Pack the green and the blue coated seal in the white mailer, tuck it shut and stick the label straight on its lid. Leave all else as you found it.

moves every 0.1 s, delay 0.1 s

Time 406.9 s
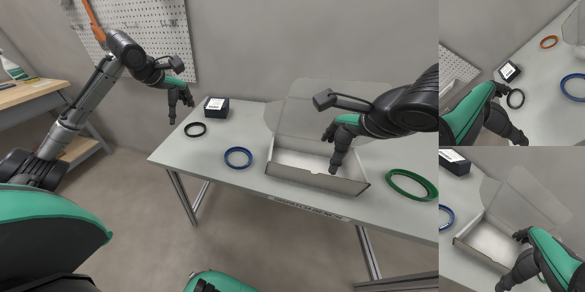C542 R563570318500600499536501593096t515488623i521606624m504606625r487607622l472604602e612551239 L462560362500600500463500407096t515512623i521394624m504394625r487393622l472396602e395558297

hold
R500496500e501493499 L500496499
R500488499e502479496 L500488499e501491499
R500478499501500500500e502467494 L500478499501500500500e502483498
R499473499e500463494 L499473499e503478498
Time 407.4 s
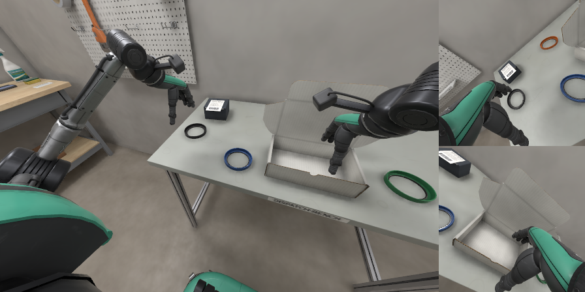C542 R564570319500600499536501593096t515488623i521606624m504606625r487607622l472604602e613550239 L462559362500600500463500407096t515512623i521394624m504394625r487393622l472396602e396559298

R499474499e499465494 L499474499e504478498
R500478500e499467494 L500478500e504479498
R501485501e499472494 L501486501499500500500e502482496
R501495501499500500500e500484496
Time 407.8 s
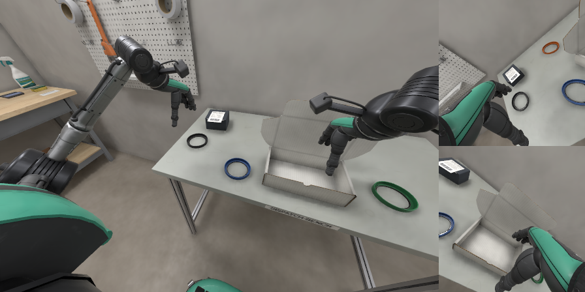C540 R565570323500600500537500593096t515488623i521606624m504606625r487607622l472604602e614547241 L464560366500600501463501407096t515512623i521394624m504394625r487393622l472396602e399561302

hold
L500502500
L500499501
hold
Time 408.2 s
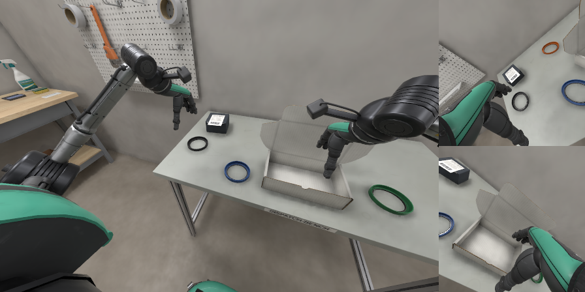C540 R566572323500600499537501593096t515488623i521606624m504606625r487607622l472604602e614545240 L464562367500600500463500407096t515512623i521394624m504394625r487393622l472396602e399561301

hold
hold
Li501500500r500508501l500501501
Li502500500m501500500r500538496l502520507
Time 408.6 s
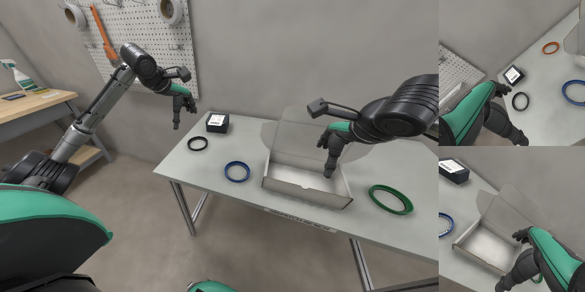C540 R566572323500600499537501593096t515488623i521606624m504606625r487607622l472604602e614545241 L464562367500600501463500407096t515512623i521394624m504394625r487393622l472396602e399561301

Lm502500500r502563471l505552498
Li502500500r502553450l507562471
Lr502525452l505540452
Lr501504474l502513464
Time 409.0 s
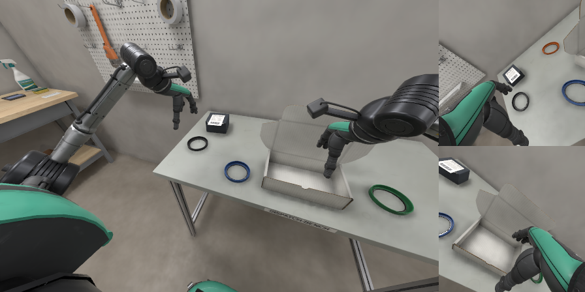C540 R566572323500600499537501593096t515488623i521606624m504606625r487607622l472604602e614545240 L464562367500600500463500407096t515512623i524395624m506394625r489459583l478458588e399561301

Ll500500483
Lr500500498
Lr500500498l500499497
Ri501500500r500492501l500499501
Ri502500500m501500500r500462496l502480507
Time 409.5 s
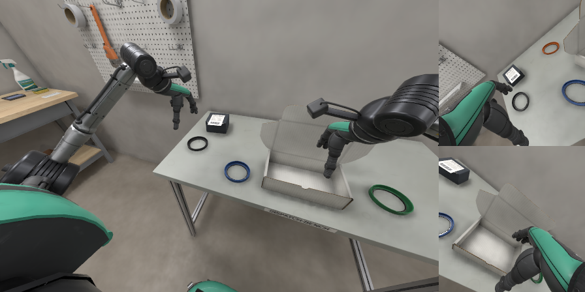C540 R566572323500600499537501593096t515488623i521606624m504606625r487607622l472604602e614545240 L464562367500600501463500407096t515512623i524395624m506394625r490460567l478462561e399561301

Rm502500500r502437471l505448498
Ri502500500m502500500r502447450l507438471 Ll501500500
Rr502475452l505460452
Rr501496474l502487464
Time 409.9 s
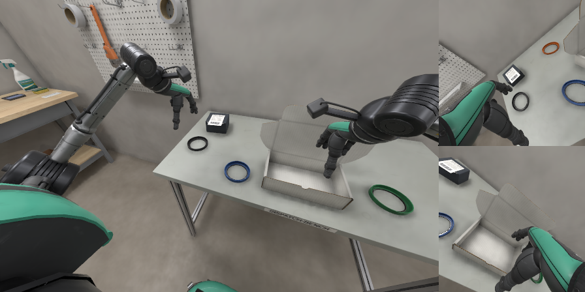C540 R566572323500600499537501593096t515488623i523605624m506606625r489544594l477551599e614545240 L464562367500600501463500407096t515512623i524395624m506394625r490460566l478461560e399561301

Rl500500483
Rr500500498
Rr500500498l500501497
R498500499500500502500
